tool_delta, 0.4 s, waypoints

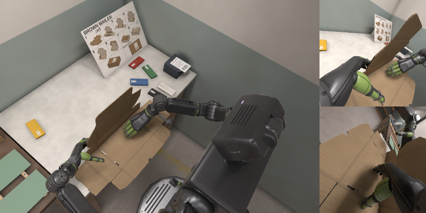R 9 1068 554, -24 95 21, -66 0 -75, 96, tips 15 -11 124, 21 106 124, 3 108 126, -13 105 122, -28 102 104. L -159 964 386, 75 54 37, 48 -7 -88, 96, tips 15 11 123, 22 -102 125, 4 -104 125, -12 -105 122, -28 -103 103. Base. Camera 1883, 11 83 55, 99 -13 0

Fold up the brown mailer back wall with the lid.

R500498504503477492499t501501500i501498501m500497500r500500500l500501499 L498518506479480517500t500500500i500506501m500500500r500500500l499501500 B500500500
